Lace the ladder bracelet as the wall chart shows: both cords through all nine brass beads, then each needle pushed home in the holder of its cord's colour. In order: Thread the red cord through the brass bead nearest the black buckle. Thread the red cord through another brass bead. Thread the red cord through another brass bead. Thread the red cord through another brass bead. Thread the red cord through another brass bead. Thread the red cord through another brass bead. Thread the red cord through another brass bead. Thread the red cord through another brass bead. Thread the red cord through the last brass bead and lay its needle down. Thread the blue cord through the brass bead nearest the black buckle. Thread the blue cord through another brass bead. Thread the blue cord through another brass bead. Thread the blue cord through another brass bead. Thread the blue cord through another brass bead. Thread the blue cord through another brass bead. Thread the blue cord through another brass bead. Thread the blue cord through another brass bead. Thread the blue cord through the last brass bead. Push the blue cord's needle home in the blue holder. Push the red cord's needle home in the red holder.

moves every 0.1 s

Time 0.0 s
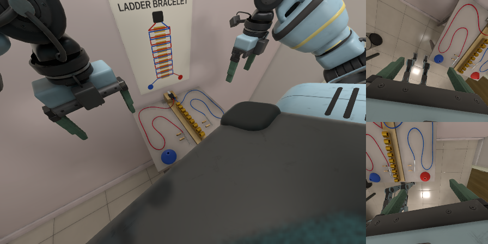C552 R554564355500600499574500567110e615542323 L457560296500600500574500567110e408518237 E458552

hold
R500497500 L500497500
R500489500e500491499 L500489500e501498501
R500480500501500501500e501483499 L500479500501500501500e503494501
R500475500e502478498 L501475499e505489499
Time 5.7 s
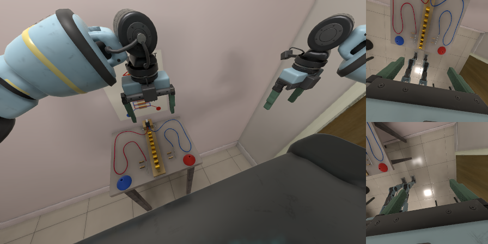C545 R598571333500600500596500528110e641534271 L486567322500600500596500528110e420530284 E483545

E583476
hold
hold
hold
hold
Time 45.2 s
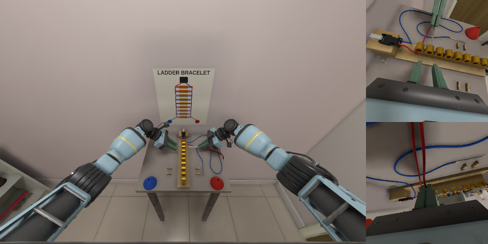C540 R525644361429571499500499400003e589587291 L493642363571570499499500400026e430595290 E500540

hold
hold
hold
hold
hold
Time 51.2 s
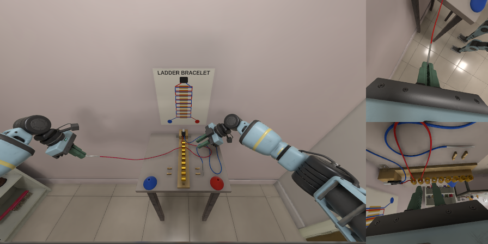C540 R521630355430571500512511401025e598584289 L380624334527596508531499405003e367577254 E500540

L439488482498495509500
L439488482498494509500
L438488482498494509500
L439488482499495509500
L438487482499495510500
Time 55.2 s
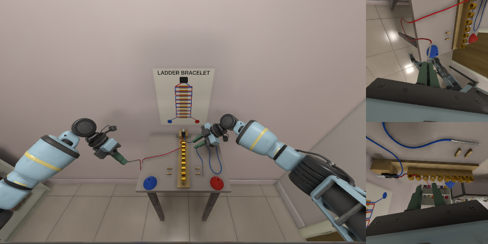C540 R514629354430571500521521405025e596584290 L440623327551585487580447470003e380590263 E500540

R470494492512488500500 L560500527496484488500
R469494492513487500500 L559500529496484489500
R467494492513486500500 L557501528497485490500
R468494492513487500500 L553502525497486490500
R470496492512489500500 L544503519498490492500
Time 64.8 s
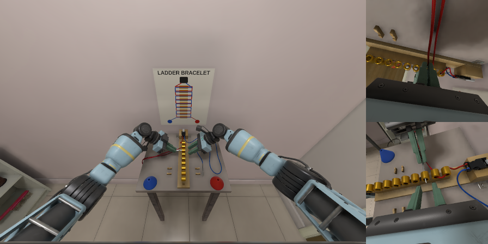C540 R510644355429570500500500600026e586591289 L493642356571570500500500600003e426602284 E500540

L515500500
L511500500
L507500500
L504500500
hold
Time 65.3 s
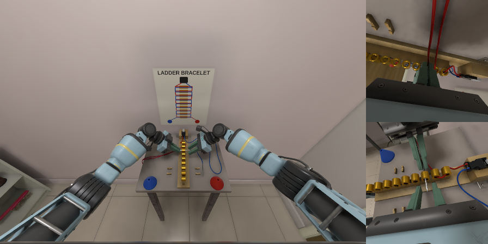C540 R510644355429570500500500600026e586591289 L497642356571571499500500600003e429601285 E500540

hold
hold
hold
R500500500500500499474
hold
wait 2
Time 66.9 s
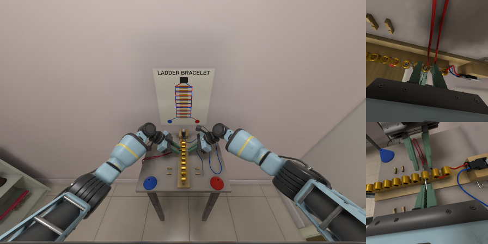C540 R510644355430571500500500600003e586591289 L497642356571570499500501600025e429601285 E500540

R507500500 L498497500
R515500500 L496493500
R525499499500501500500 L492488499501501500500
R536498498499501498500 L488484497502502500500
R546496495499502497500 L484482493503504500500e480498497
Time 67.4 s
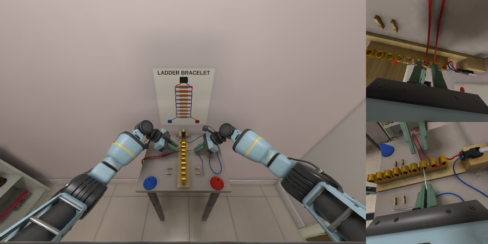C540 R520644355431572500501501600003e593590287 L494637356571570500502499600025e425601284 E500540

R553493493499503495500 L481482491505505500500
R558491489499504493500e543486483 L481483489506507500500
R560489487499505492500e544483481 L484487489506507500500
R562488487499505492500e541482478 L488492492504505500500
R562488486498505492500e537482477 L493496495502503500500
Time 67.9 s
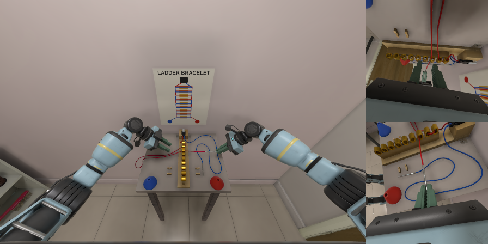C540 R552639349440580504510502600003e616583277 L485629351571571499512489599025e415601281 E500540

R563487486498505492500 L497497498
R563487486498505491500 L499500499
R563486486499506491500
R562487486499506491500
R563487486498505491500
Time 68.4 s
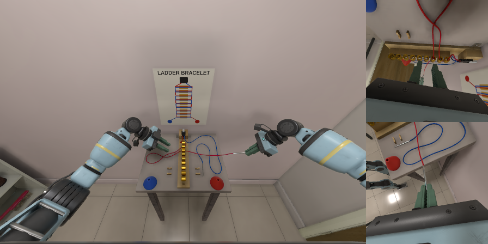C540 R586631341455589508521502598003e632573263 L484629350571571499513488598025e414601281 E500540

R563487486498505492500e519479478
R563487486499506492500e518478478
R562487485499506491500 L500500500501500500500
R563487485498506491500
R563486486498506491500
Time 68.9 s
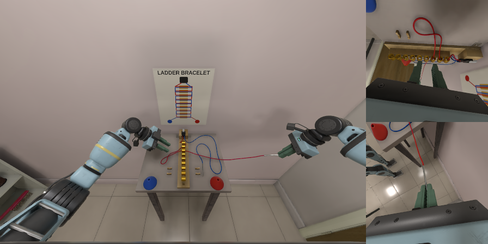C540 R621624333470595509531500595003e641563252 L484629350571571499513488598025e414601280 E500540

R563487486499505491500
R563487485499505491500
R563487485499506491500
R562486485498506491500
R562486485498506491500
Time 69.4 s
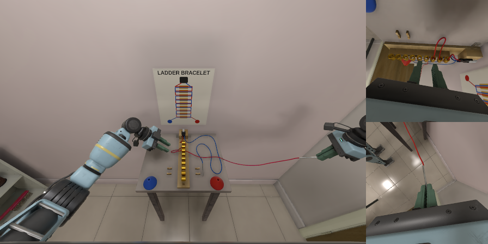C540 R655617325487599509540497591003e644557245 L484629350571571499513487598025e414601280 E500540

R562487486499506491500
R559488487499505492500
R552490488499504494500
R542492491499502495500
R530495495500501497500
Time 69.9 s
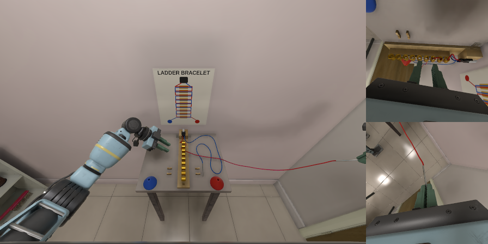C540 R685610318500600507547493588003e643556249 L484629350571571499513488598025e414601280 E500540

R519497498
R510499499
hold
hold
hold
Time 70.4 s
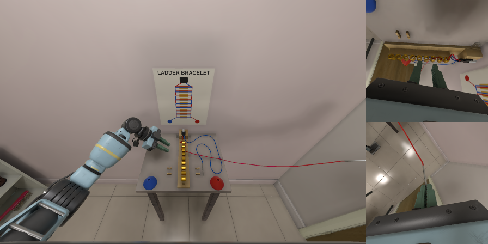C540 R690609317502600508547492588003e642556252 L484629350571571499513488598025e414601280 E500540

R500500500
hold
R497500500
R490501501499502500500e503497494
R480502501498503502500
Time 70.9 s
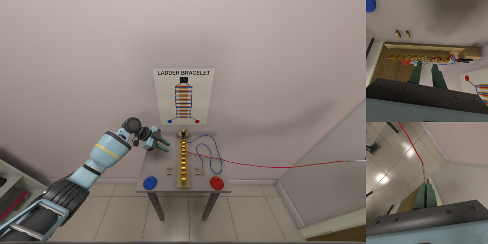C540 R688610318502600507548493587003e642555251 L484629350571571499513488598025e414601280 E500540

R467502501497505503500
R453505501495507504500
R443506501494508505500
R437506501494509506500
R435506501494509507500
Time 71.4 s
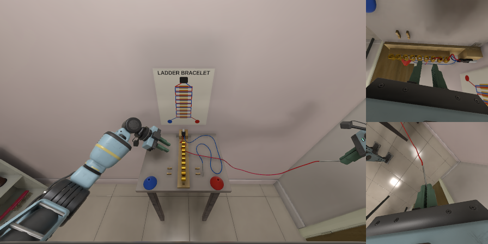C540 R663613318495600499560504580003e644556244 L484629350571571499513488598025e414601280 E500540

R434506502493509507500
R434507502493509506500e497505508
R434507502493509506500e496505511
R434506502494510506500e495507513
R434506503494509506500e493510516 L500500500
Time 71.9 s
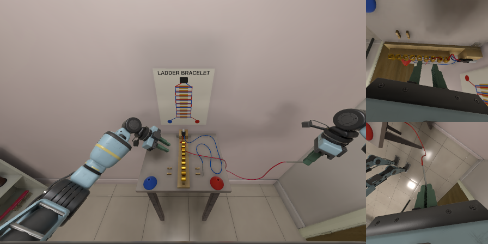C540 R627616319483598489571520567003e643559248 L484629350571571499513488598025e414601281 E500540

R435506503494509506500e492511518
R435506502493509506500
R434506502493510506500
R435505503494510506500 L502498500501501500500
R435506504494511507500 L508499498503503500500
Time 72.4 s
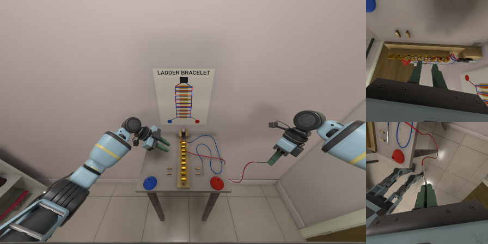C540 R591619320471594481579535550003e637566259 L484628350571571499514487598025e414601280 E500540

R435506507495512509500 L515498496505506500500
R434506511496514511500e482515521 L522496494508509500500
R435506514496517512500 L527495493511511500500
R435505518496520514500 L530494491513512499500
R437505520497521515500 L532494491513513499500
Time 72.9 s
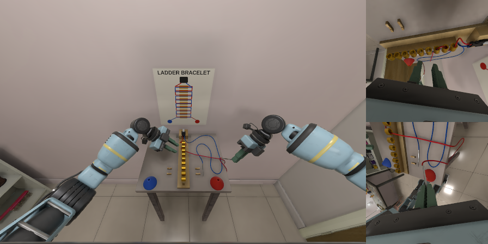C540 R555622326448584485581554523003e626575270 L496626347571570499530471591025e419602281 E500540

R440505520498520514500 L533494491513513500500
R446506518499517512500 L532494492512512500500
R454507514499513509500 L530497492511511500500
R464507510499508506500 L527501493509510500500
R475508507500504503500e486506508 L524505496507507500500
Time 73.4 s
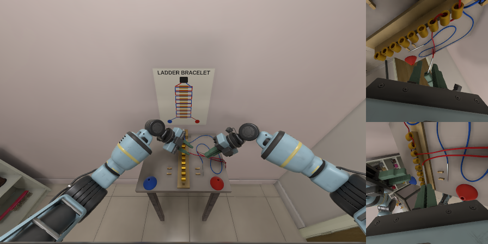C540 R527626334430572499572570499003e615586276 L513624342571571499548453574025e427602283 E500540

R484506504 L520509498504503500500
R491503502 L516511499
R496503500 L511512499
R498501500 L507508500
L504505500
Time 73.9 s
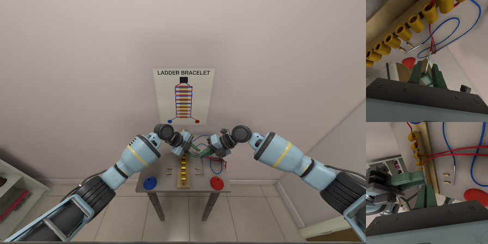C540 R522628335430571500571570499003e612587278 L521629342571571499550450571025e433603283 E500540

hold
hold
hold
hold
L500500500500501500475
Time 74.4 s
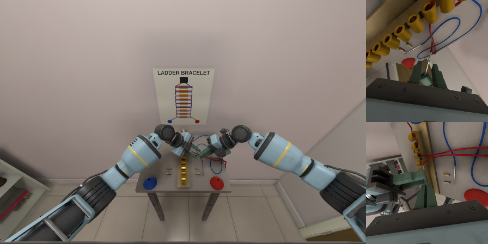C540 R522628336430571500571570499003e612587278 L521630342571571500550450571025e433604283 E500540

hold
hold
hold
hold
hold
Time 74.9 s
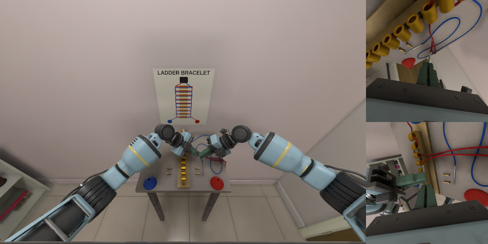C540 R522628335430571500571570499003e612587278 L521630342571571499551450571003e433603283 E500540

R501500500500500500521
hold
R500500500
hold
hold
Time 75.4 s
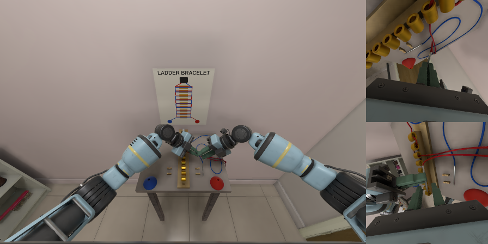C540 R523628336430571500571570499024e612587278 L521630342571571499551450570003e433603283 E500540

R502498500
R506494500 L500499501
R508492504 L500499501507506499500
R507493511 L500500500517517499500
R504496517 L500501500526526500500
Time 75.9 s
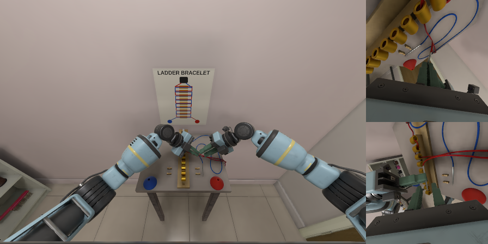C540 R525625338430571500571570499024e613585278 L521630342571570499558442557003e433603284 E500540

R502498520 L500500501533532500500
R500499519 L499500500536536499500
R499501515 L499500500537537499500
R496504509 L500500500536536500500
R495505504 L500500500535535500500
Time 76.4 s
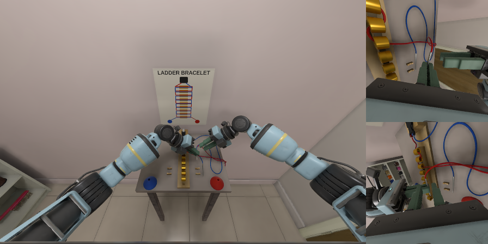C540 R525625346430571500571570499024e607585283 L521630342571570499566432470003e430601285 E500540

R495506501 L500500500529529500500
R495505500 L500500500521521500500
R496503500 L500500500512513500500
L500500500505505500500
Le497498501
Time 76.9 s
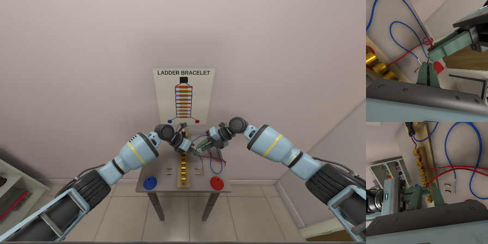C540 R523627347430571500571570499024e605586283 L521630342571570499549449429003e429599286 E500540

L500500500
hold
hold
hold
hold
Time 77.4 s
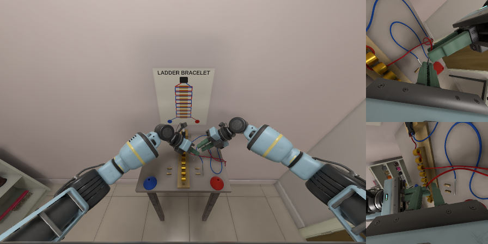C540 R523627347430571500571570499024e606586283 L521630342571570499549449429003e429599287 E500540

R500500500500500500476
hold
hold
hold
hold
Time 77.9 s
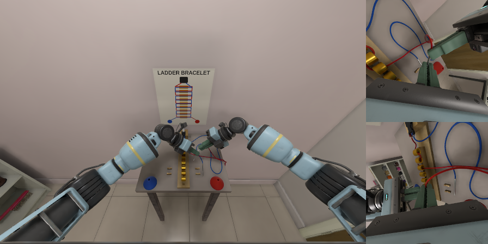C540 R523627347430571500571570499004e606586283 L521630342571570499549449429003e429599287 E500540

hold
hold
hold
L500500500500500500523
hold
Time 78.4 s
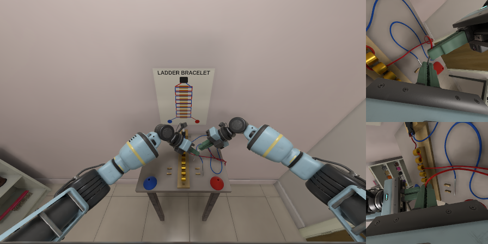C540 R523627347430571500571570499003e606586283 L521630342571570499549449429004e429599287 E500540

hold
hold
R500500500
L498498500
R500500500499502500500 L494495500501501500500
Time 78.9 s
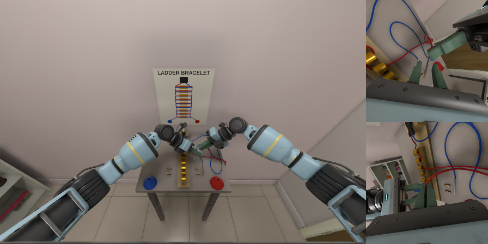C540 R523627347430571500571570499003e605586283 L521629342571570499549449429026e428599287 E500540

R501502500496505500500 L488494502503503500500
R502504500492508500500 L482494504505505500500
R503506500486513500500 L476496506510510500500
R503507501482518500500 L471498508514514500500
R503509501479521500500 L469504509517517499500
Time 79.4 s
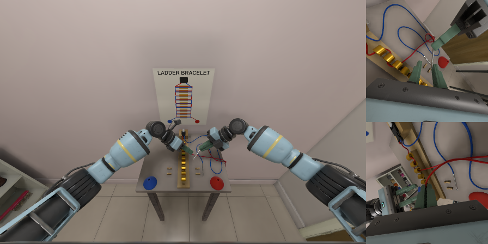C540 R524629347430571500568567471003e606586283 L510627344571570499538461416026e421597286 E500540

R504510501477523500500e501499500 L469509509518518499500
R503511501476524500500 L472514508517517500500
R503510501477524500500 L478516507515515500500
R502512501477524500500 L482520505513513500500
R501513501477523500500 L486521504511510500500
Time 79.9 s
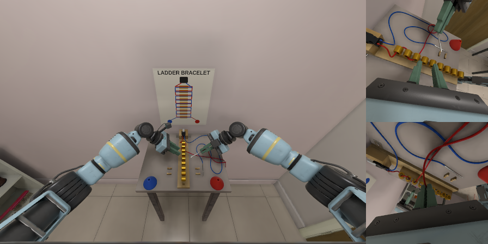C540 R526635347430572500543543421003e605587282 L497634349572570499510489401026e415598284 E500540

R499514501476523500500 L489520503508508500500
R499515501477523500500 L491516502506506500500
R500513502480521500500 L494511502505504500500
R500510501483517500500 L497507501503502500500
R499507501488512500500 L499503500
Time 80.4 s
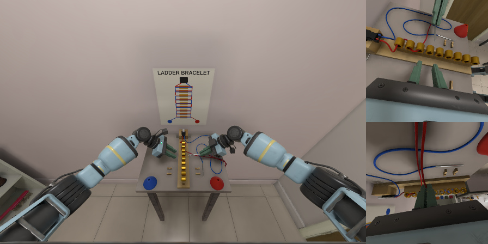C540 R525642348430571499507506400003e602589283 L492642350572570500500500400026e415600282 E500540

R499505500493507500500
R500502500497503500500
R500500500499501500500
hold
R500500500
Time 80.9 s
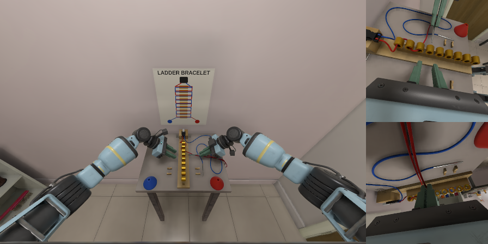C540 R525644348430571499500499400003e602590283 L492642350572570500500500400026e415600282 E500540

hold
hold
R499500500 L501500500
R497500500 L502500500
R493500501 L504500500500501501500
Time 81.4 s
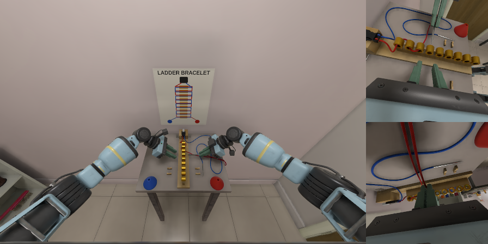C540 R525644348430571499500499400003e602590283 L493642350572570500500500400026e415600282 E500540

R490499501e495497505 L505500500
R486499501 L505500500
R484499501 L505500500
R482501500
R482500500 L502499501
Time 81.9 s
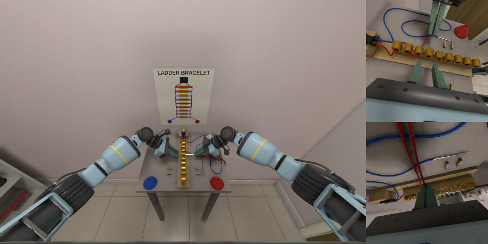C540 R517644348430571499500499400003e597590286 L495643350571570499499500400026e417599283 E500540

R482500500
R483500500 L500500500
R487500500
R491500500
R495500500
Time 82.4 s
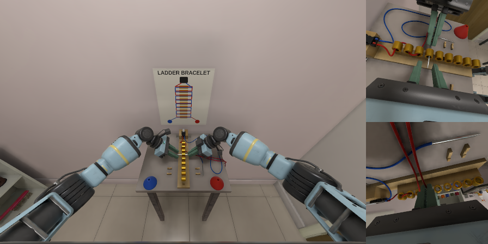C540 R509644348430571499500499400003e592590287 L495642350571570499499500400026e417599284 E500540

hold
hold
hold
L500500500500500500474
hold
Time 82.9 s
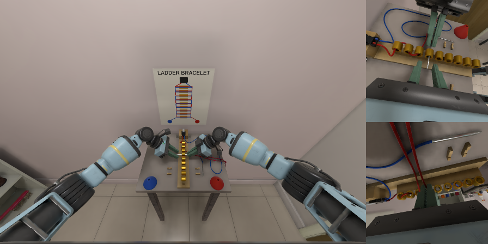C540 R509644348430571499500499400003e592590288 L495642350571570499499500400023e417599283 E500540

hold
hold
hold
hold
R500500500500500500522
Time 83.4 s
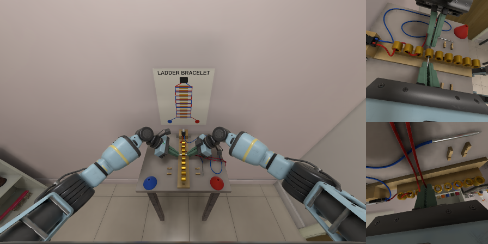C540 R509644348430571499500499400003e592590287 L495642350571570499499500400003e417599283 E500540

hold
hold
hold
hold
R500498500 L497500500
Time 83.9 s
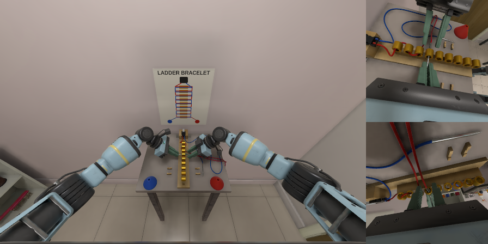C540 R509644348430571499500499400025e592590287 L495642350571570499499500400003e417599284 E500540

R502496500 L492500500
R505491500 L484500500
R508487499 L475500499
R511484497502498500500 L465498498500499501500
R514482493504496500500 L455496497500498503500
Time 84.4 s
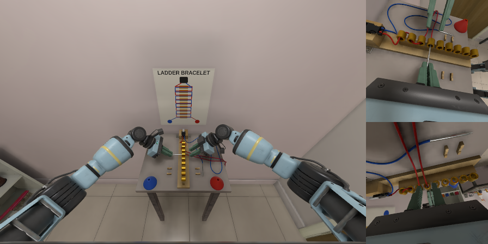C540 R512638348430571500501500400025e596588287 L484642350571571500499500400003e410599281 E500540

R517481490505495500500 L448494495500497505500e463491487
R518484488506494501500 L444492493500496506500e461488485
R515488489506494501500 L442490492499495507500e462486483
R511492491504495500500 L441489492499495507500
R506496495502497500500 L440489491499495507500
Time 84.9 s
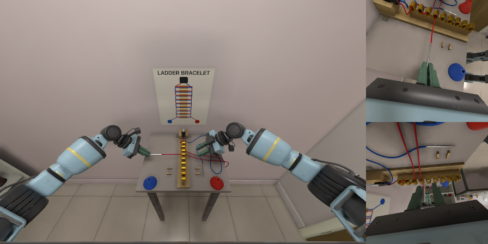C540 R520631343430571500511510401025e607586282 L454637346562578505508500400003e390593272 E500540

R502498498 L439489491499494508500
R501499500 L439488492499494508500
L440489491498495508500
L439489491499494508500
L439488491499494508500
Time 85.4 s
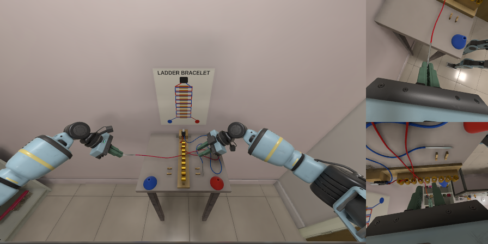C540 R521630342429571500512511401025e608586282 L420631341549587509519500402003e374583261 E500540

L439488491499495508500
L439488491499495508500e481477483
L439488491499494508500
L439488491499494508500
L440489491499494508500
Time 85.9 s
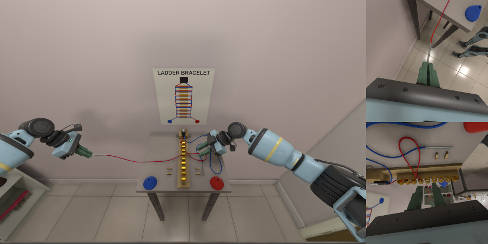C540 R521630342429571500512511401025e608586282 L387625336534593512529502404003e365572252 E500540

L439488491500494508500
L439488491500495508500
L439488490499495508500
L439488491499494508500
L439487491499494508500
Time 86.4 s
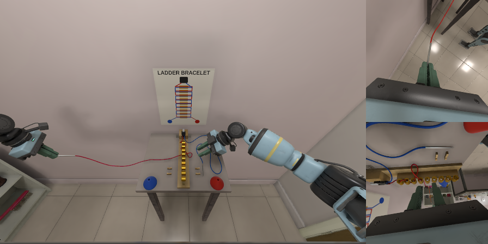C540 R521630342429571500512511401025e608586282 L353618331519597514538506408003e361565248 E500540

L442488491499495508500
L445490492500495507500
L453492494500496505500
L463494496499498503500
L476497498499499502500
